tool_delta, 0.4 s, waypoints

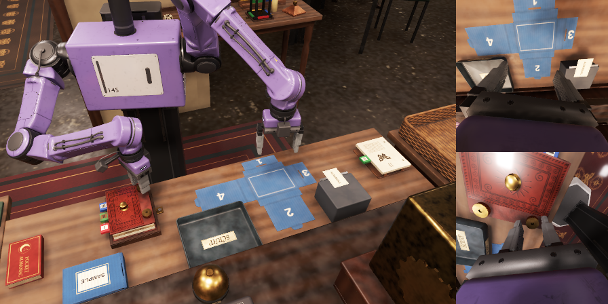R -266 782 674, 0 100 0, -71 0 70, 39. L 141 667 713, 0 100 0, 100 0 7, 94. Base. Camera 869, 0 69 72, 100 0 0

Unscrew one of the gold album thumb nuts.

R499501514500500507500 L500500500 B500500500
